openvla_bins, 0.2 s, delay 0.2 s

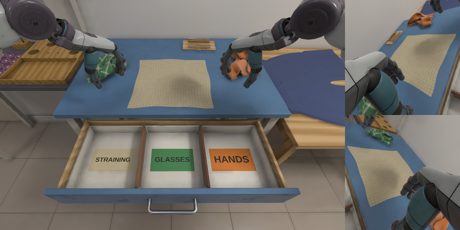R 217 -133 573, 0 64 77, -60 -61 52, 70, tips 22 13 153, 30 103 155, 6 103 155. L -213 -130 573, 1 65 76, -59 61 -52, 70, tips 22 -13 153, 30 -103 155, 6 -103 155. Base. Head 0 50. Camera 597, 0 -64 -77

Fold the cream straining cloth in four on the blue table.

130 120 134 128 134 135 151 128 128 128 128 128 128 128 128 128 125 120 133 128 122 121 149 128 128 128 128 128 128 128 128 128 128 128 128 128 128
